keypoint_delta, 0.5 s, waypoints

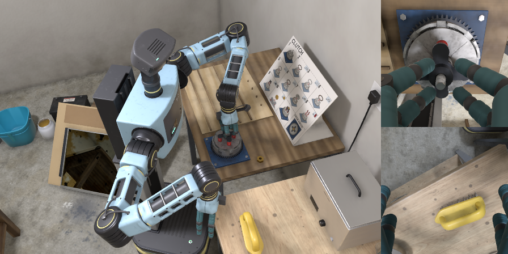R -29 1084 554, 0 100 0, 26 0 97, 112, tips 19 -66 131, 19 66 131, -19 66 131, -19 -66 131. L 59 1200 992, 0 100 0, 24 0 -97, 20, tips 19 18 130, 19 -18 130, -19 -17 130, -19 18 130. Base. Camera 1335, -6 76 65, 100 8 0

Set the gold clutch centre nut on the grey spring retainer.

R500500500501500499501501499t500500500i500500500m500500500r500500500 L602510450529500512475500485t500501501i500499501m500498501r500501501 B500500500
